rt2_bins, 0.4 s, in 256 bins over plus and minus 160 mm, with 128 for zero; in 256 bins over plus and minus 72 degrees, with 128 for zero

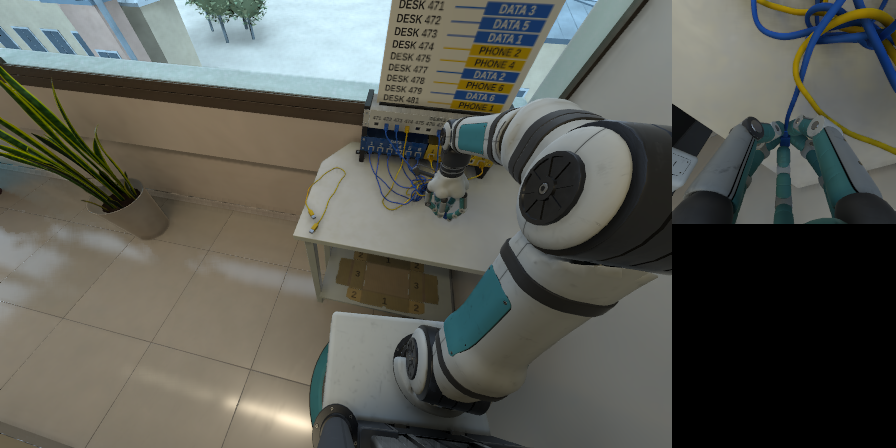R 488 -96 68, -10 -18 -98, -3 -98 18, 18, tips 0 -11 146, 14 -2 146, 9 11 147, -16 21 145, -10 -3 147. Base. Camera 15 193 616, 58 5 -81, 9 -100 0

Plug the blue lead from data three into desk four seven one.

0 116 176 173 121 115 174 249 128 128 128 128 128 128 128 128 128 128 128 128 128 128 128 128 128 128
